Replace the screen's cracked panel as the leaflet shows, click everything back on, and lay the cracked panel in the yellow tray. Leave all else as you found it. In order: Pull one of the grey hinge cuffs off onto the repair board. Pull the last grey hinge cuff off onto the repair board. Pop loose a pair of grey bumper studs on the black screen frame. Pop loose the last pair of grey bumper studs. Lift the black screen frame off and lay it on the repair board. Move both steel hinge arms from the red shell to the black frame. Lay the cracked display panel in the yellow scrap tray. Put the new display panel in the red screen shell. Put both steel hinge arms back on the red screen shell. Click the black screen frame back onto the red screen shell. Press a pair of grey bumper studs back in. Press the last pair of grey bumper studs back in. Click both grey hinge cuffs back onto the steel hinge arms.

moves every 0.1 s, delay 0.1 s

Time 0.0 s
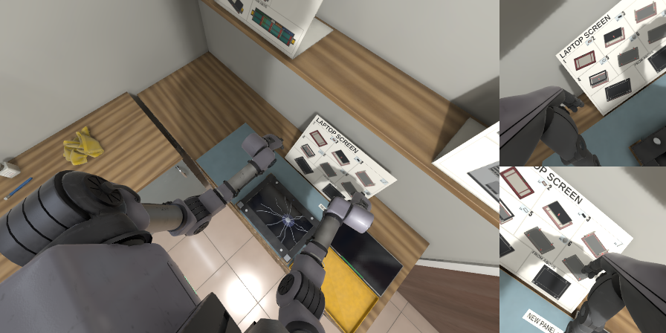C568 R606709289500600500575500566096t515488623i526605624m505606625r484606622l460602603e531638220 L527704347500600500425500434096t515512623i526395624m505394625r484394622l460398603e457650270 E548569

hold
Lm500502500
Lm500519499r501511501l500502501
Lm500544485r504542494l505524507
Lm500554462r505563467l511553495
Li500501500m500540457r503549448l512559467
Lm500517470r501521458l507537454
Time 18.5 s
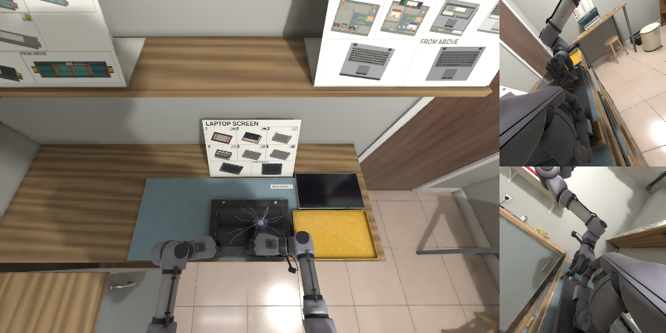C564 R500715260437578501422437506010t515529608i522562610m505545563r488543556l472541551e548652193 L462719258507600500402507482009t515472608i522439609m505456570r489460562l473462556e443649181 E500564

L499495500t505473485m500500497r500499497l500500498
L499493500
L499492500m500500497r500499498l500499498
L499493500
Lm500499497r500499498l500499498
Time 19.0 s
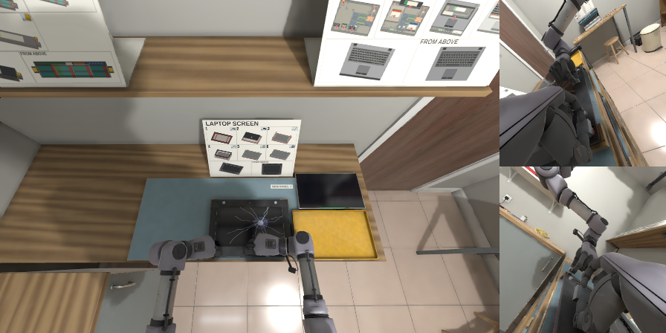C564 R499715260437578501423437506010t515529608i522562610m505545563r488543556l472541551e548652194 L461716258507600500402507482009t515471609i522439610m505456565r488459558l473462553e443649180 E500564

hold
hold
R499497500 L500493502r500499499l500499499
R501490504500499501500 L500486507
R509487517499501496500t504522488i498478485 L501486520
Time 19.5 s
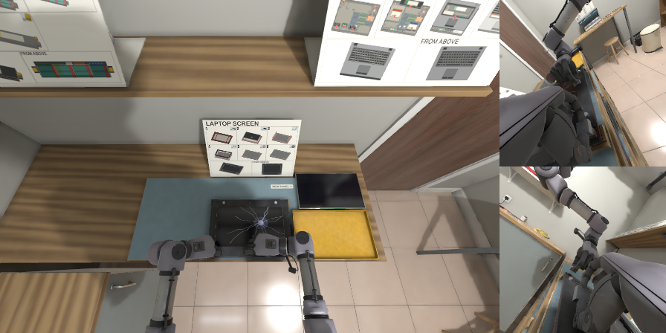C564 R499713260437577500423437506010t515529608i522562610m505545563r488543556l472541551e548651193 L461713258507600500402507482010t515471609i522439610m505455563r488457556l472461551e443649180 E500564

R518489531499502489500t504518491i499482488m500500499r500501499l500500499 L501492533
R522493540499503485500t503513494i499486492m500501498r500501498l500501498 L502496542
R523496543499504483500t502511495i499488493l500500499 L501499545
R523498542499504482500t503514493i499485491m500499500r500499500 L502500544
R524499542499504482500t503517492i499483489m500499501 L502500544
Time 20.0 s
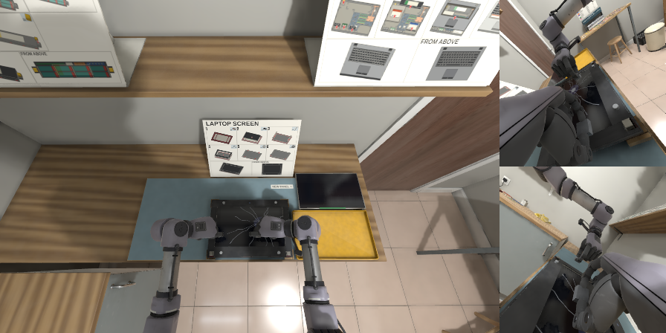C564 R510710278456590501411456511011t515529608i522562609m505546561r488544554l472541550e548652201 L462710277507600500402507482010t515471609i522439610m505455563r488457555l472460551e444652195 E500564

R524499543498504482500t503519491i498481488l500500501 L502500546
R524499543498504482500t503522489i498479486r500500501 L501500545
R523499543499504482500t504524487i498477483 L501500545
R523500542499503483500 L501500545
R525500542499502489500t505527485i498474482 L502500545
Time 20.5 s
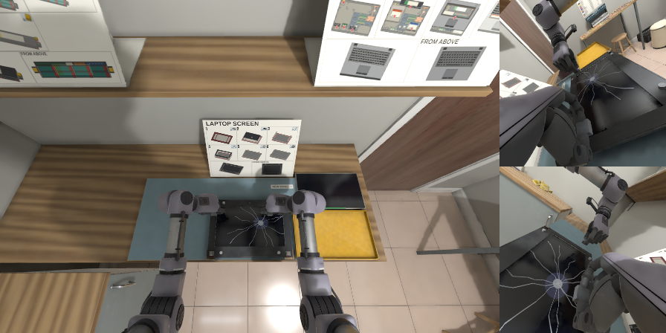C564 R523710300486599500403486519010t515529608i522562609m505545562r488543556l472541551e546651219 L463710301507600500402507482009t515471609i522439610m505455563r488457555l472460551e445652219 E500564

R526500543 L502500545
R528500543 L503501544
R525503541 L502505541
R518515529501500500500 L501517528
R510527516 L500527513
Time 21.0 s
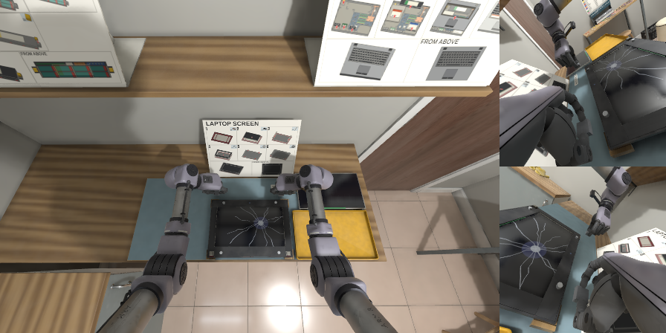C564 R537711322492600499402493520010t515529608i522561610m505545562r488543556l472541551e554645242 L464712323507600500402507482009t515471609i522439610m505455563r488457555l472460551e445644244 E500564

R504530503 L499529500
R501526500 L499524499
R500519500 L500517500
R500512500 L500511500
hold
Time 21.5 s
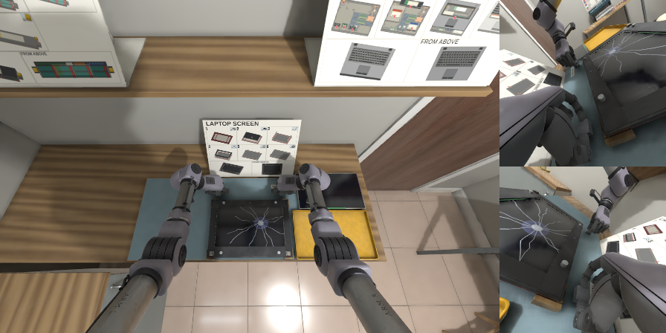C564 R539724324492600500402492520010t515529608i522561610m505545562r488543556l472541551e557639253 L464724325507600500402507482009t515471609i522439610m505455563r488457555l472460551e445639254 E500564

R500502499t504523488i498477485 L500502500t506473484l500499500
R500501500500500499500t504519491i499481489m500501499r500501499l500500499
Rt503514494i499485492
Rt503513494i499486492
Rm500499501
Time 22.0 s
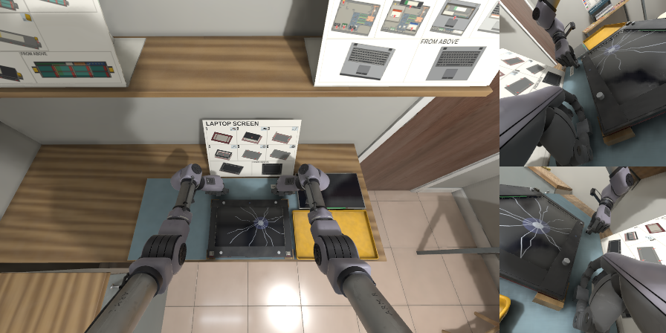C564 R539725324493600500402493520010t515528608i522561610m505546561r488544555l472541550e557638254 L464725325507600500402507482009t515471609i522438610m505455563r488457555l472459551e445638255 E500564

hold
hold
R498500500r500499501l500500501
R498501501 L501501500
hold
R500500501
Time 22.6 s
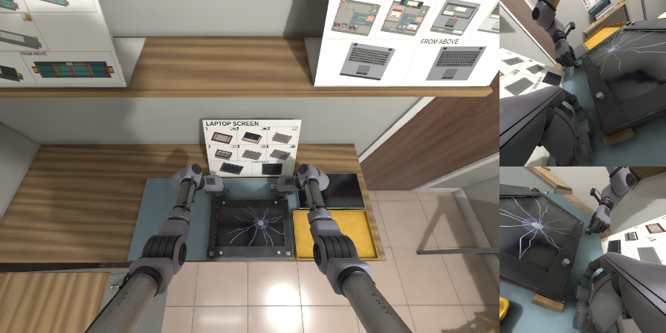C564 R538725324493600500402493520010t515528608i522561610m505545562r488543556l472541550e556638255 L464725325507600500402507482009t515471609i522438610m505455563r488457555l472459551e445638255 E500564

hold
hold
Rt501508497i499492496 Lt503484492i499516491
Rt500501500i500499500 Lt500498499i500502499
Rt500499500i500501500 Lt500501500i500499500
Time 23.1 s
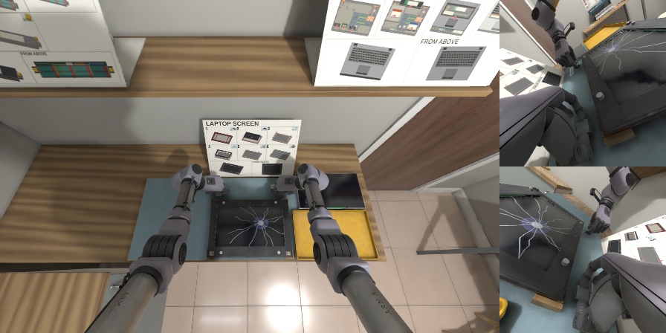C564 R538725324493600500402493520010t515528608i522561610m505545562r488543556l472541551e556637255 L464725325507600500402507482009t515471609i522438610m505455563r488457555l472459551e445638255 E500564

hold
Rt500499500i500501500 Lt500501500i500499500
Rt500499500 Lt500501500
Rt500495500i500504500 Lt500505500i500496500
Rt501493500i501509499m500499505r500498504l500498504 Lt501507501i501492499m500501505r500502504l500502503
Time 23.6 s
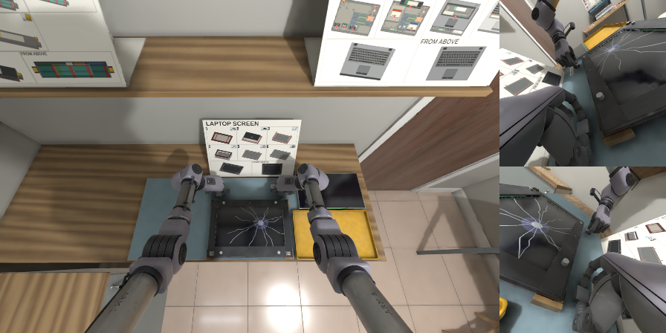C564 R538725324493600500402493520013t514526608i522563611m505545562r488543556l472541551e556637255 L464725325507600500402507482013t515474609i522436610m505455563r488457555l472459551e445638255 E500564

Rt501496500i501507499m500498507r500499505l500499504 Lt501504499i501494499m500502507r500501505l501503505
Rt501500500i500503499m500499509r500499505l500499504 Lt500500499i500498499m500502507r500500506l501502506
R500498500t500503500i500499500m500500506r500499506l500499504 L500498500t500498499m500500506r500501506l500501505
R500494500m500500504l500499504 L500494500i500501500m500499504
R500490500500499501500m500500502r500499504l500499504 L500490500m500499503r500501503l500500502
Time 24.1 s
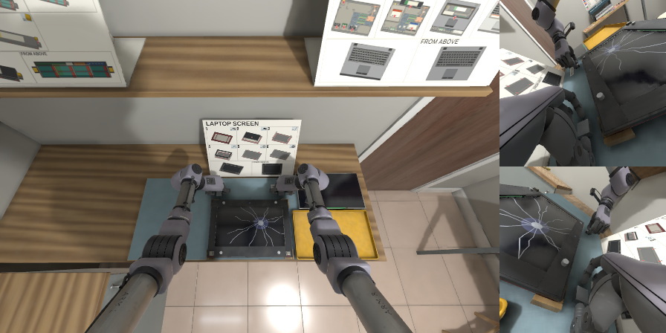C564 R538724325493600500402493520019t515522608i523570610m505543572r489541563l473539557e556638255 L464725325507600500402507482019t515478608i523430609m505457572r489459563l473462558e445638255 E500564

R500485499500498502500l500499502 L500485499500502498500
R498482496501497503500 L502482496500503497500r500500501
R493480487501496505500m500500501 L506480487500505495500
R488484478500495506500 L512483478500505494500
R486491474500494505500 L514491474500505494500
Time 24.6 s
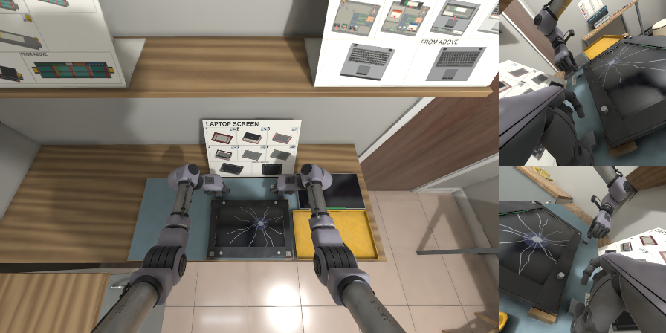C564 R536716321488599501402488515018t515524608i523569610m505543574r489540566l473538559e557642248 L466716321512599500402512487018t515477608i523431609m505456574r489460566l473462559e445642248 E500564

R486496476500495504500 L514496476500504496500
R489498481500497503500 L511499482500503497500
R493499488 L507499488
hold
L501500499
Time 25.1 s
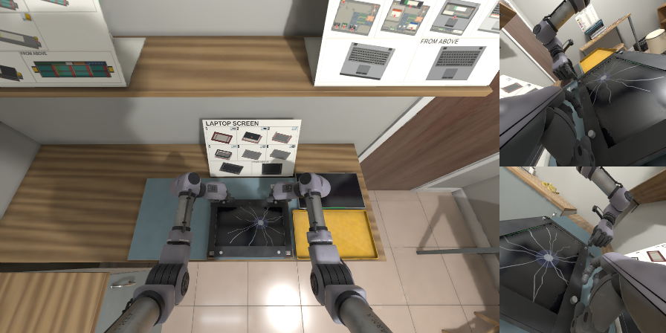C564 R530714312483599500402483509018t515523608i523569610m505543574r489540566l473538559e555647237 L472714312517598500402517492018t515477608i523431609m505456574r489460566l473462559e447647238 E500564

hold
hold
R500504499t500503500i499497500 L500503500t500497500i500503500
R500508500t500505500i499495500 L500507500t500495500i499505500
R500511500t500502500i500498500 L500511500
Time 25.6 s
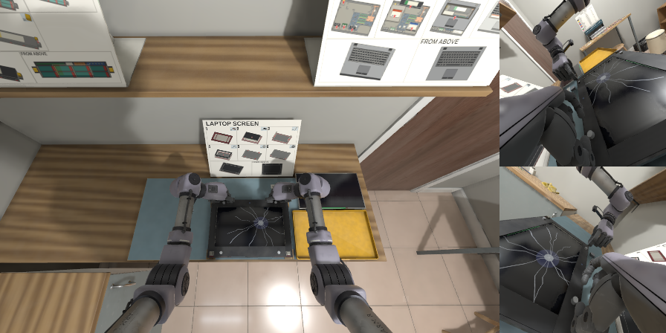C564 R530715312483599500402483509016t515525609i523568610m505543574r489540566l473538559e555647237 L472715312517598500402517492016t515476608i523432609m505456574r489460566l473462559e447647237 E500564

R500511500t501505498i500495497m500500499r500500499l500500499 L500512500
R500510500t500498500i500499500m500501500r500501500l500500501 L499510500t500500499i500502499
R500506500t500501500r500500501 L499506500t501495498i500507497m500500498r500500498l500500498
R500503500t501504499i500495499m500500499r500500499l500500499 L500503501t500501501i500500501m500500501r500500501l500500501
Rt500500501i500501500m500499500r500499500l500500499 Lt500500501i500500501m500500501r500500501l500500501
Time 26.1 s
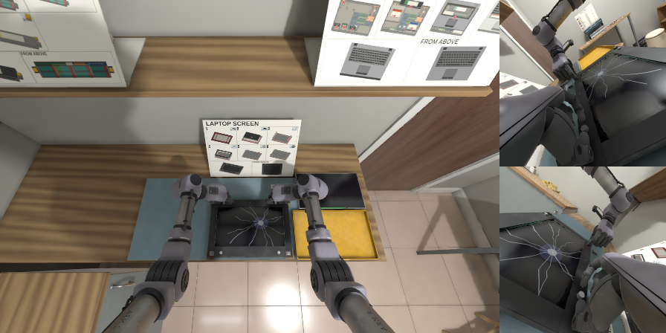C564 R530719312483599500402483509012t515528608i522564609m505544574r489540566l473538560e555646239 L472719312518598500402517492007t516470607i522439608m505456573r489460565l473462559e447646240 E500564

Rt500499501i500502501 Li500496502l500500501
Ri500503501m500500501r500500501l500500501
Lt499501500
Lt499502501
Rt500501500i500498500 Lt500498501i500502500
Rt500505500i500495500 Lt500495501i499505500
Lt500495500
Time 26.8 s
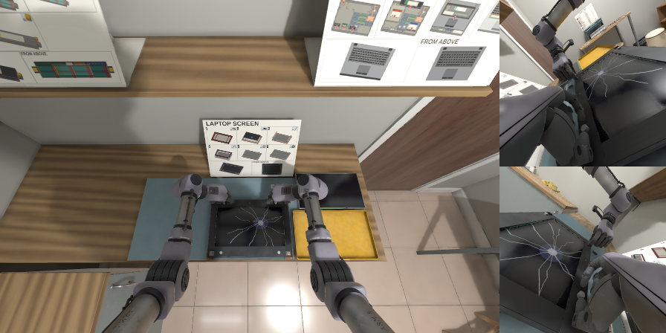C564 R530720312483599500402483509010t516529608i522564609m505543575r489540567l473538560e555646239 L472720312517598500402517492010t515471608i522436610m505456574r489460566l473462560e447646240 E500564

Ri500495500 Li500505500
Rt500502500i500495500 Lt500498500i500505500
Rt500497500i500495500 L500500500t500503500i499505500
Ri500495500 Li499505500
Rt500503499i500497498m500500499r500500499 Lt501497499i500503498
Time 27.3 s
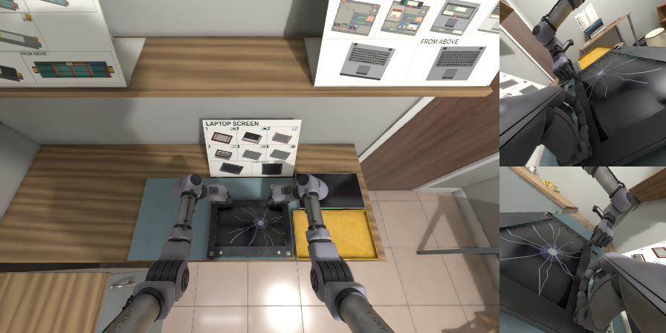C564 R530720311483599500402483509002t516533608i522556610m505543575r489540567l473538560e555646239 L472720312517598500402517492002t515467609i522444610m505456574r489460566l473462560e447646240 E500564

Rt501511496i499492494m500500497r500500497l500500498 Lt501488495i499510493m500500497r500500497l500500498
Rt502518491i499486489l500500497 Lt503481491i499515488l500500497
R500500500500500501500t503517491i499484489m500500497r500500497 Lm500500497r500500497
R500499501500500503500t502512494i499488492m500500497r500500497l500500498 L499499500501500498500t502487494i499512492m500500497r500500497l500500498
R501499501500500505500t501508496i499492495m500500497r500500497l500500498 L499499500501500495500t501492496i499508495m500500497l500500498
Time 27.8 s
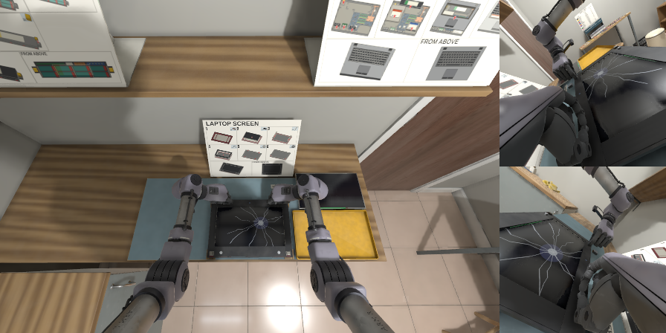C564 R530720311483598500402483509000t515534608i522555609m505543571r489540563l473538557e555646239 L472720312517598500402517492000t515466608i522445609m505456571r489459563l473462557e447646240 E500564

R501499501500500506500m500500497r500500497l500500498 L499500500500500493500t502490495i499509494m500500497r500500497l500500498
R501499500500500507500t502509496m500500497r500500497l500500498 L499499501500500493500t503488494i499511493m500500497r500500497l500500498
R501499500500500507500t502511495i499489493m500500497l500501498 L499499500500500493500t504486493i499513491m500500497l500499498
R501499501500500506500t502510496i499490494m500500497r500501497l500501498 L499499500500500494500t504484491i499515489m500500497r500499497l500499498
R500499501500500504500t502508497i499492495m500500497l500501498 L500499501t503488494i499511492m500500497l500499498
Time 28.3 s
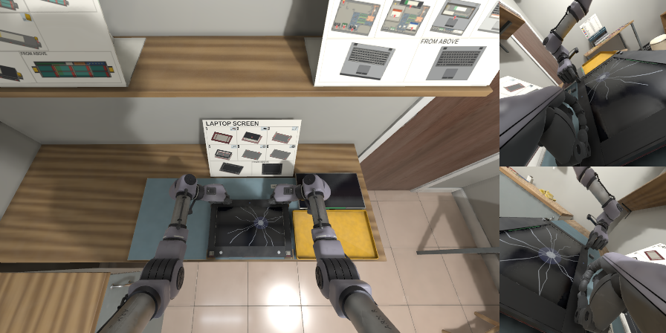C564 R530719311472596500404472509000t515534608i522555609m505544566r489540559l473538554e559645241 L472719312528596500404528492000t514466608i522445610m505456567r488459559l473462554e443646241 E500564

Rt502509496i499491494m500501498l500501498 Lt503492496i500508495m500500497r500499498l500499498
Rt502507496i499492494m500501498r500501499 L500499501500500499500m500499498r500499499
Rm500501499r500502499l500501499 Lr500499499l500499499
Rl500501499 Ll500499499
Ri499492495
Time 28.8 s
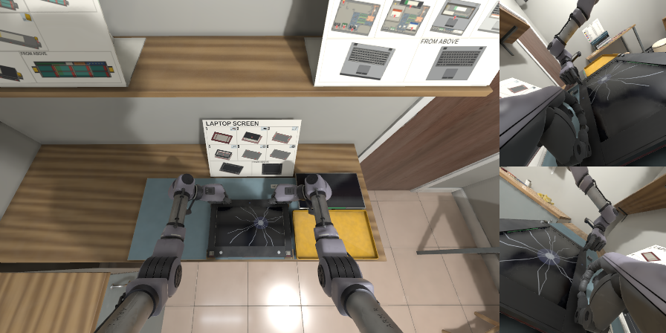C564 R530719312469595500405469509001t515534608i522555609m505545563r488542556l472539551e560645242 L472719312531595500405531492001t515466608i522445610m505455563r488458556l472460551e442645242 E500564

R500500500500500499500t502506498i500494497 L500500500500500501500t502494497i500506496
R499500500500500496500t501502499i500498499 L501500500500500504500t501498499i500502499
R499500500500500493500t500499500i500501500 L501500500500500507500t500501500i500499500
R499500500500500491500l500500501 L501500500500500509500l500500501
R499500500500500491500t500499500i500502500 L501500500500500509500t500501500i500499500
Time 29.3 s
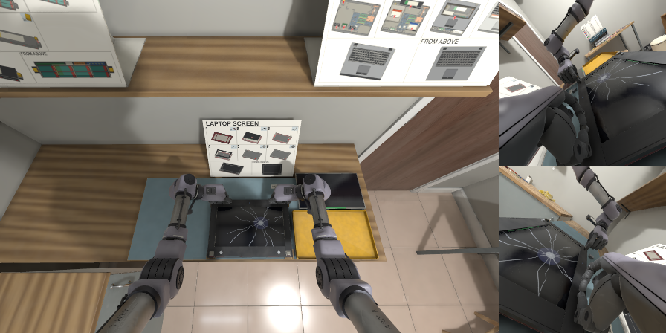C564 R530719312474597500404474509002t515534608i522555609m505545563r488543556l472540551e558646240 L472719312526597500404526492001t515466608i522445610m505455563r488457556l472460551e444646241 E500564

R499500500500500494500t500497500i500504500m500499502r500499502l500499502 L501500500500500506500t500503500i500496500m500501502r500501502l500501502
R500498500t500494500i501507500m500499506r500498506l500499504 L500498500t500506500i501492500m500501506r500501505l500501504
R500494500i500507500r500497507l500499504 L500494500i501492500r500501506l500501504
R500490498t500498500m500500506r500498506l500499505 L500490498t500503500m500500506r500501506l500501505
R500488489500498500500t500500501m500500506r500500504l500499504 L500488488500502500500t500500501m500500506r500501505l500501504
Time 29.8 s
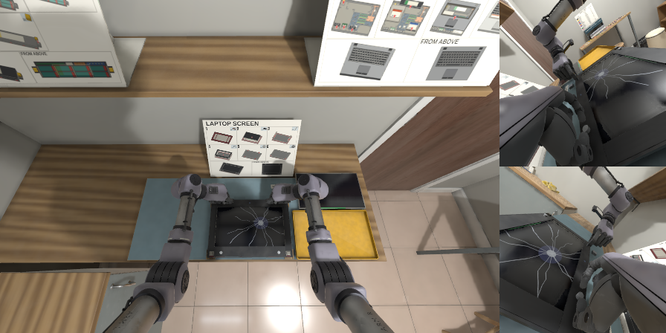C564 R530718312483598500402483509010t515528608i522563609m505544568r489541561l473539555e555647238 L472718312517598500402517492010t515472608i522437610m505456568r488459560l473461555e447647239 E500564

R500488477500495500500r500500503l500499503 L500488477500505500500t500499500r500501504l500501503
R500493464499492500500 L501493464499509500500m500500503
R499498457499488500500m500500501 L501498457499512500500
R499500453500486500500 L501500453500514500500
R499500451500486501500 L500501451500514500500
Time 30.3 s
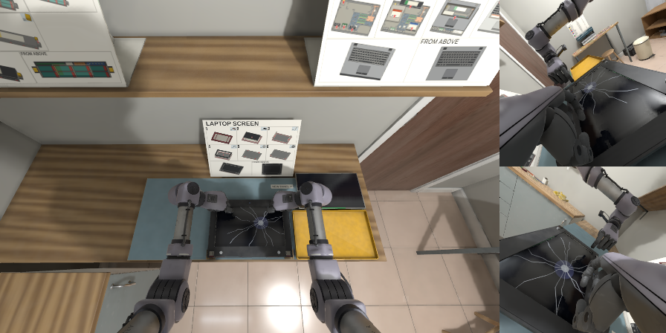C564 R530713298483599498401483498011t515528609i522564609m505544574r489540566l473538559e554650226 L472713299517599498401517503011t515472608i522435610m505457574r489460566l473462559e448650226 E500564

R500500452499486500500 L500501452499514500500
R500500452499485500500 L501500452499514500500
R499501453499486500500 L501500454499514500500
R499501455499487500500 L501501456499513500500
R499503461499490500500 L500503461499510499500
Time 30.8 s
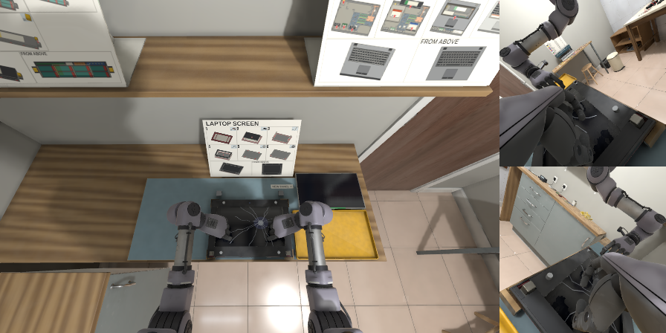C564 R530713273484599494405483473011t515528609i522565609m505544574r489540566l473538559e551653209 L472713273516599494405517528011t515471608i522435610m505457574r489460566l473462559e451653209 E500564

R500505469499494500500 L500505468499506500500
R500511480500497500500 L500511479500503500500
R500515490 L501515490
R499514497 L499514498
R500509500 L500509501
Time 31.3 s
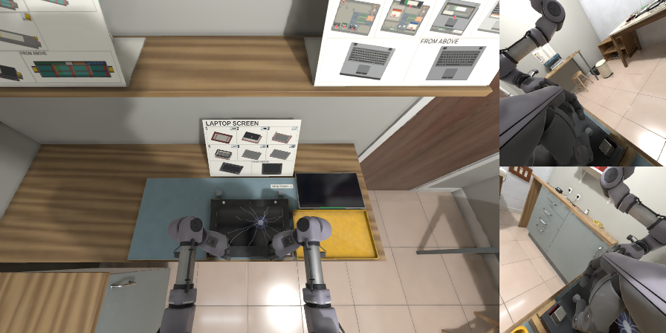C564 R530717258484598492408483464011t515528609i522565609m505544574r489540566l473538559e548652199 L472717259516598493409517537011t515471608i522435610m505457574r489460566l473462559e453652199 E500564

hold
hold
L500500499
Rt501499500
hold
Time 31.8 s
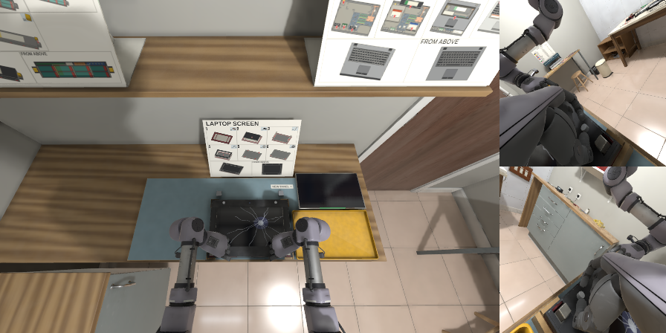C564 R530719258485599492408483464010t515529608i522565609m505544574r489540566l473538559e548652199 L472720259515599493409517537011t515471608i522435610m505457574r489460566l473462559e453652200 E500564

Lt500501501
Rt500501500i500499500 Lt500499501i500502500
Rt500505500i500495500 Lt500496501i499505500
Lt500496500
Ri500495500 Lt500496500i499505500
Rt500497500i500495500 Li499505500
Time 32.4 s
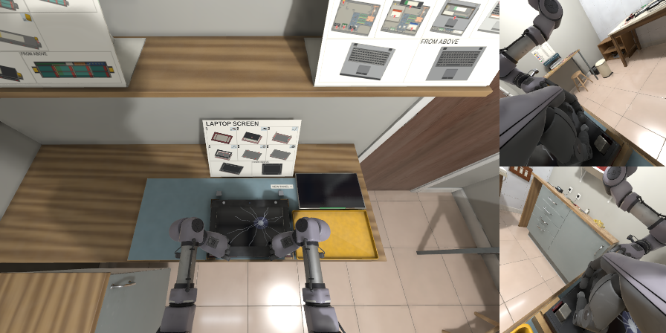C564 R530720258485599492408483464005t516532608i522560609m505544574r489540566l473538559e548652199 L472720259515599493409517537005t515468609i522440610m505457574r489460566l473462559e453652200 E500564

Ri500495500 Lt500498500i499505500
Ri500495500 Lt500497500i499505500
Ri500495500 Lt501498498i500503498
Rt500503500i500499499 Lt502491495i500510494m500500498r500500498l500500498
Rt501510497i500494495m500500498r500501499l500500499 Lt503483490i499516488m500500497r500500497
Rt502517493i499488491m500500497r500500497l500500497 Lt503481489i499517487m500500497r500500497l500500497
